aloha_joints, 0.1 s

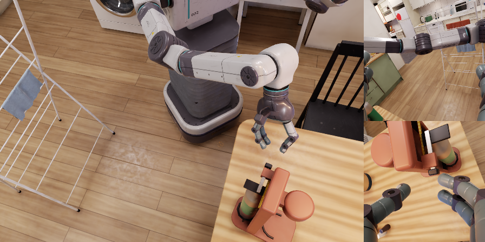R joints 104 14 -50 42 -140 96 -9, 815 -209 435, 47 -19 -86, -83 -43 -36, 33, tips 0 -26 146, 12 24 147, -12 24 147. L joints 63 34 -15 101 -51 81 -149, 442 117 598, -19 -98 -7, -89 20 -40, 126, tips 0 75 145, 12 -74 147, -12 -74 147. Torso joints 226. Camera 1017 -523 1174, -47 16 -87, 47 88 -9
[1.101, 0.586, -0.254, 1.771, -0.893, 1.418, -2.608, 1.00, 0.000, 0.075, 0.145, 0.012, -0.074, 0.147, -0.012, -0.074, 0.147, 1.809, 0.249, -0.868, 0.727, -2.452, 1.680, -0.153, 0.26, 0.000, -0.026, 0.146, 0.012, 0.024, 0.147, -0.012, 0.024, 0.147, 0.226]

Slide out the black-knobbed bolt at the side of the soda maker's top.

[1.095, 0.586, -0.254, 1.772, -0.894, 1.418, -2.611, 1.00, 0.000, 0.075, 0.145, 0.012, -0.074, 0.147, -0.012, -0.074, 0.147, 1.876, 0.169, -0.913, 0.532, -2.453, 1.641, -0.134, 0.27, 0.000, -0.026, 0.146, 0.012, 0.025, 0.147, -0.012, 0.025, 0.147, 0.228]
